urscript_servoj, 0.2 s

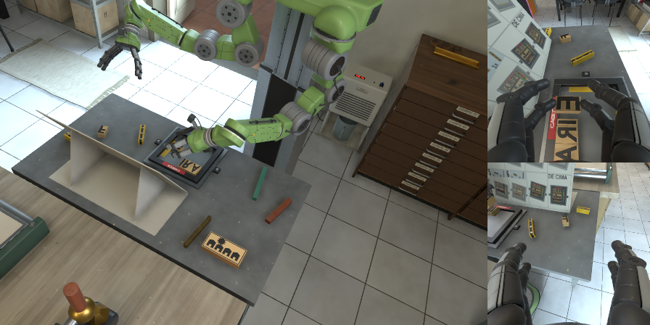R joints 65 -29 96 41 104 -133 61, 419 -450 138, 69 40 -60, 50 -87 0, 126, tips 18 -74 147, 18 74 147, -18 74 146, -18 -74 147. L joints -8 -31 77 67 77 -101 59, 496 -41 101, 26 -76 -60, -96 -26 -8, 58, tips 18 37 147, 18 -37 147, -18 -28 147, -18 27 147. Torso joints 679. Base. Camera 1078 618 1007, -57 -36 -74, -66 74 14
servoj([1.1344, -0.5007, 1.6788, 0.7203, 1.8221, -2.3208, 1.0702]) # right
rq_move(0) # right
set_thumb([0.018, -0.074, 0.147]) # right
set_index([0.018, 0.074, 0.147]) # right
set_middle([-0.018, 0.074, 0.146]) # right
set_ring([-0.018, -0.074, 0.147]) # right
servoj([-0.1368, -0.5458, 1.3381, 1.1719, 1.3496, -1.7696, 1.0359]) # left
rq_move(138) # left
set_thumb([0.018, 0.037, 0.147]) # left
set_index([0.018, -0.037, 0.147]) # left
set_middle([-0.018, -0.028, 0.147]) # left
set_ring([-0.018, 0.027, 0.147]) # left
set_torso([0.679])
set_base([0.000, 0.000, 0.0000])

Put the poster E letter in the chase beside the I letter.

set_thumb([0.018, -0.073, 0.147]) # right
set_middle([-0.018, 0.074, 0.147]) # right
servoj([-0.1298, -0.5354, 1.2928, 1.1563, 1.3528, -1.7361, 0.9774]) # left
set_middle([-0.018, -0.008, 0.141]) # left
set_ring([-0.018, 0.007, 0.141]) # left
set_base([0.000, 0.000, 0.0001])
